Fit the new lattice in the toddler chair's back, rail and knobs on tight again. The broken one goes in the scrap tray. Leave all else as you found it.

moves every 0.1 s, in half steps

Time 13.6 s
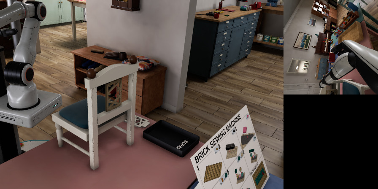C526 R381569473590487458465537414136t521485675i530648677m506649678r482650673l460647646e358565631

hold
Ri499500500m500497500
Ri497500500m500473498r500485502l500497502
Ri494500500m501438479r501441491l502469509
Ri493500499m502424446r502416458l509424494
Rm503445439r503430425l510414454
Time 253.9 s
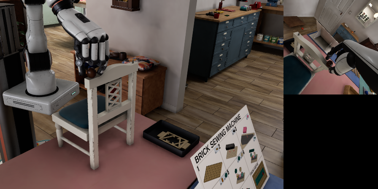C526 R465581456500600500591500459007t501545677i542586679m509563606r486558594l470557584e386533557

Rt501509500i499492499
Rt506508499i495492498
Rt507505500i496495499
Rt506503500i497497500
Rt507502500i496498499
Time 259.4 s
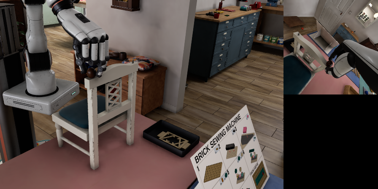C526 R465581456500600500591500459019t519538677i525593679m509563606r486558594l470557584e386533557

Rt482506500i516494500
Rt483510500i516491500
Rt491510500i508491499
Rt500509500i501492499
Rt505508499i495492498
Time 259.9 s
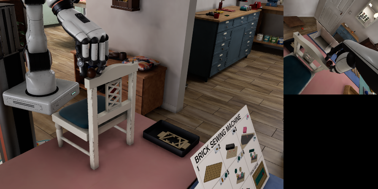C526 R465581456500600500591500459002t501549677i542582679m509563606r486558594l470557584e386533557

Rt506507499i495493499
R500500503t506503500i496497500
Rt507502500i497498499
Rt508501500i495499499
Rt510501499i494500498
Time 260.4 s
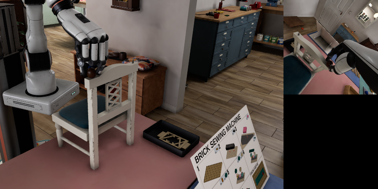C526 R465581456500600500591500459004t505548677i536583679m509563606r486558594l470557584e386532557

Rt511501499i492500498
Rt512502499i492499498
Rt512503499i492497499
Rt510505499i494496499
Ri496495499
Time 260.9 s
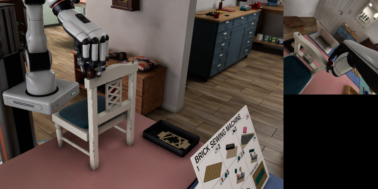C526 R465581457500600500591500459011t519543677i524588679m509563606r486558594l470557584e386532557

Rt503497500i498502500
Rt501494500i499505500
Rt498495500i502504500
Rt491498500i508502500
Rt484504500i515496500
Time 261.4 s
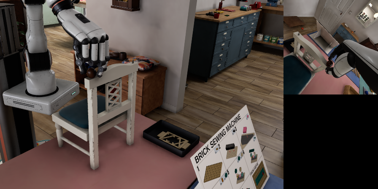C526 R465581456500600500591500459018t516538677i528593679m509563606r486558594l470557584e386532557

Rt482509500i517492500
Rt487510499i511491499
Rt496509499i503492499
Rt503508499i497492499
Rt506507500i495492499
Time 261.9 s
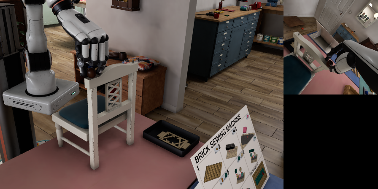C526 R465581456500600500591500459001t501550676i540581678m509563606r486558594l470557584e386532557

Rt506504500i496496499
Rt507503500i497498499
Rt508502500i496499499
Rt509501500i494500499
Rt511501499i493500499
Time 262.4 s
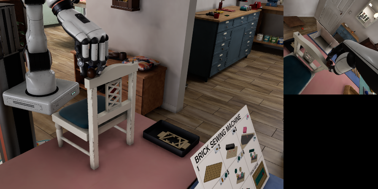C526 R465581456500600500591500459005t507547677i534584679m509563606r486558594l470557584e386532557

Rt512501499i492499499
Rt512503499i492498499
Rt511504499i493497499
Rt509505498i495496498
Rt504498499i497501499
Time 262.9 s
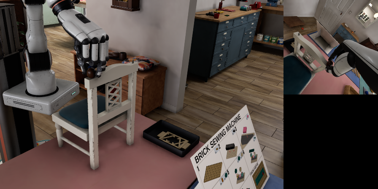C526 R465581457500600500591500459012t521543677i523589679m509563606r486558594l470557584e386532557

Rt501495500i498504500
Ri500505500
Rt494497500i505503500
Rt487502500i513499500
Rt482507500i517493500
